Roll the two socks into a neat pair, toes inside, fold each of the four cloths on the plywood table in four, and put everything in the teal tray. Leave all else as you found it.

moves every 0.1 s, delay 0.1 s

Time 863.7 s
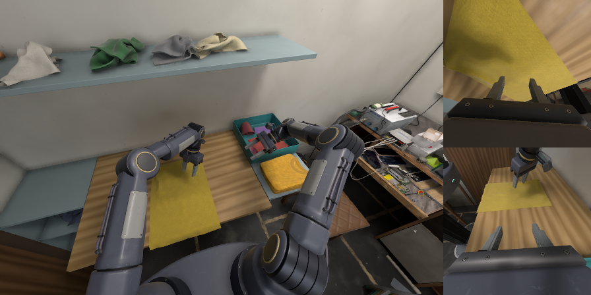C547 R533654383418552475470500595064e584583330 L458673364476591466582500442052e441594317

R513499491498500506500 L518504493496515506500e528511503
R513500491498500506500 L518506494496515506500
R512500492499500506500 L517507494496515506500
R511501493499500506500 L517509494496515506500
R511501493498500506500 L516510494496516507500
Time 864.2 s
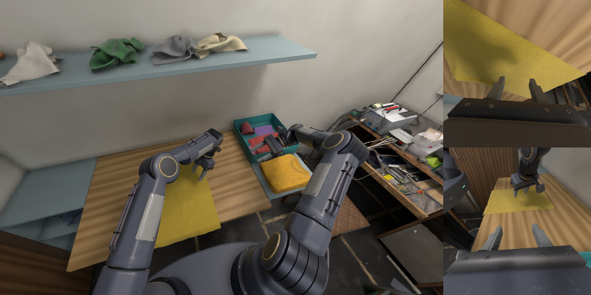C547 R539654379414543473470500595064e588586329 L467675362458585468564503423052e452598317

R510501493498500506500 L516511495496515506500
R509502493498500506500 L516511495495515506500
R508502493498500506500 L515512495495515506500
R507502494498500506500 L515513495496515506500
R506502495499500505500 L514512496497514506500
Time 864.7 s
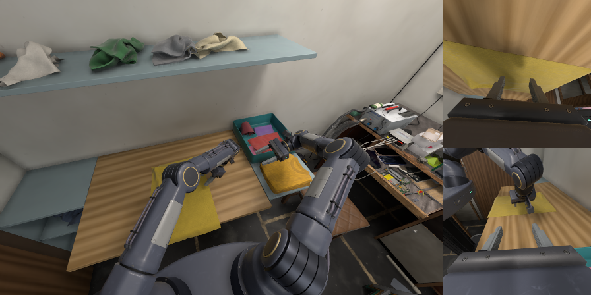C547 R545656376409531472470500596064e592594328 L476683360439576476538501407052e469607315

R503501496499500503500 L508507497498509504500
L502502498
hold
hold
hold
hold
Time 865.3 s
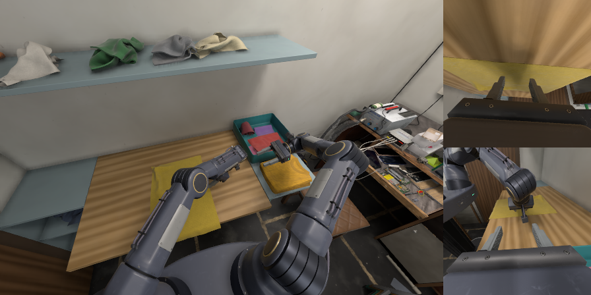C547 R546657376408528471470500596064e593595328 L478685360435573480530500405052e473610314

R498499499
L498499498
hold
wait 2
L495504497
L492510495
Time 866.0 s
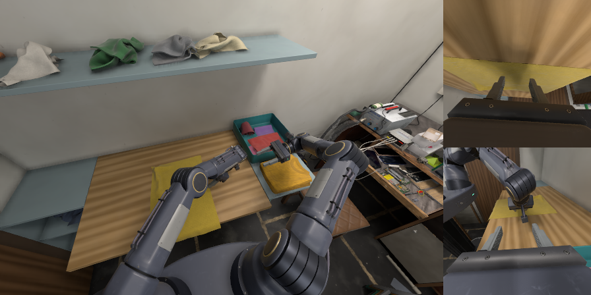C547 R546657376408528471470500596064e593595328 L478685360435573480530500405052e473610314

L491512495
L494511496
L497509497
L498508498
L499507499
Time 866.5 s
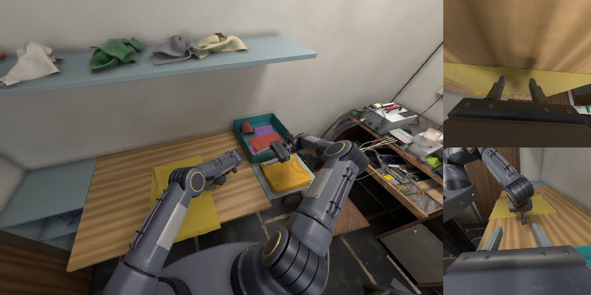C547 R546657376408528471470500596064e593595328 L475690358435573480530500405052e471611315

L499507499
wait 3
L499500499
L499501499
hold
hold
L499502499
